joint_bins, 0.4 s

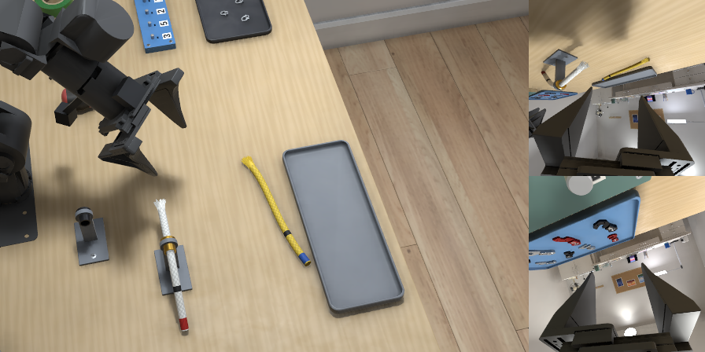R joints -3 -35 153 3 86 7, 361 -297 898, 86 3 -51, 4 99 13, 75. L joints 11 -48 148 32 77 -30, 284 238 903, 66 -36 -66, 64 73 24, 75. Camera 248 -511 1804, 14 59 -80, 97 -23 0

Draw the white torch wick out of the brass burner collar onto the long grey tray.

128 128 128 128 128 128 255 189 127 123 155 142 86 255
